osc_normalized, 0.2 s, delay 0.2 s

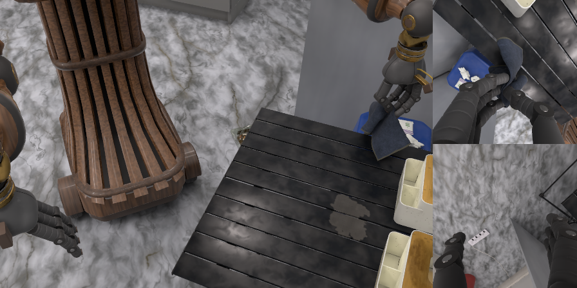R 579 -237 629, 0 0 -100, 0 100 0, 126, tips 0 -75 145, 23 74 147, 0 74 147, -23 74 147. L 433 594 546, 0 0 -100, -9 -100 0, 0, tips 0 6 142, 23 -3 145, 0 -11 148, -23 -2 145. Camera 1053 -97 1263, -66 26 -71, 37 93 -1

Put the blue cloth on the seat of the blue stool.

[0.000, 0.000, 0.000, 0.000, 0.000, 0.000, -1.00, 0.000, 0.000, 0.000, 0.000, 0.000, 0.000, 0.000, 0.000, 0.000, 0.000, 0.000, 0.000, -0.128, 0.180, -0.124, -0.002, 0.000, 0.222, 1.00, 0.000, 0.000, 0.000, 0.000, 0.000, 0.000, 0.000, 0.000, 0.000, 0.000, 0.000, 0.000]
